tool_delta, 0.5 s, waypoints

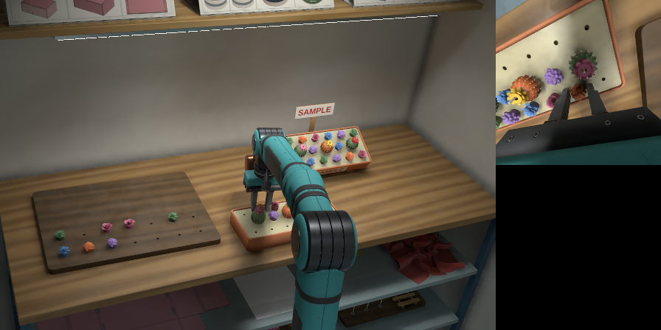R 146 1126 1533, 0 100 0, -97 0 -23, 32. Base. Camera 1190, 5 54 84, 100 -10 0

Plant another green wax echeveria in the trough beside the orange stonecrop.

R500500496500500500515 B500500500
